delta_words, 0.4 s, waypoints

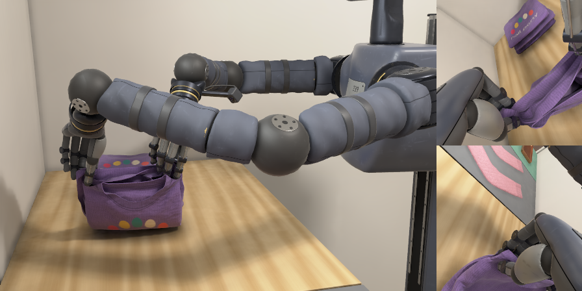R -93 278 959, -27 96 -5, 4 -4 -100, 2, tips 15 34 125, 22 52 126, 3 50 127, -12 47 122, -28 49 109. L -254 277 932, -20 98 10, 23 15 -96, 2, tips 13 -33 124, 21 -49 125, 2 -49 126, -13 -47 122, -28 -49 109. Base. Camera 1226, 0 23 97, 100 2 0

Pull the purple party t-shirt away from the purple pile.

R left 9 up 34 away 43 tipaway 0 close 2t502519494i498489496m501492495r500500500l500501500 L left 8 up 35 away 39 tipnear 1 tipleft 2 close 2t506465484i497520490m503510494r500500500l500499500 B500500500
